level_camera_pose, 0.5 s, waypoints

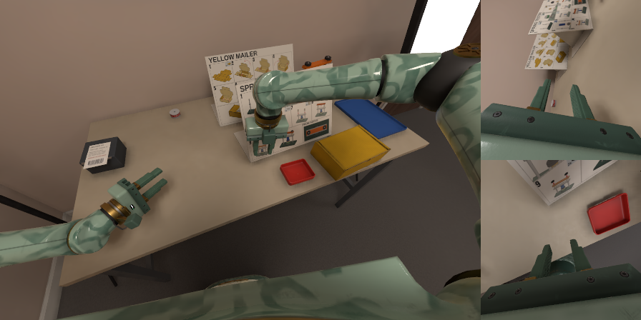R 71 426 361, 1 100 0, 99 -1 10, 35. L -244 453 278, 53 15 84, 3 98 -20, 37. Base. Head -9 53. Camera 586, 0 80 60, 100 0 0
R518607340501600500599499510035 L439613319553515584503598480037 B500500500 E500500

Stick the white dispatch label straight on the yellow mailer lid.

L389618324547520586506596474037
